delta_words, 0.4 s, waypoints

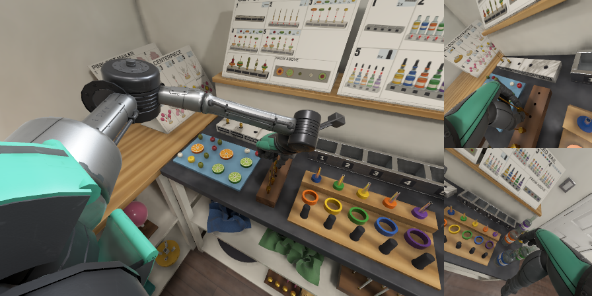R 383 233 88, 0 100 0, 65 0 76, 96, tips 15 -12 123, 21 106 124, 4 106 125, -13 107 122, -28 104 102. L 127 424 406, 7 100 3, 36 0 -93, 0, tips 15 -37 124, 16 -59 125, 6 -44 68, -10 -40 61, -21 -40 55. Base. Head 41 35. Camera 515, -6 66 75, 100 9 0

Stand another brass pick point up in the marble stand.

R right 0 L left 24 up 16 away 61 cw 1 close 1t501494499i501506498m500500498r500500499l500499499 B500500500
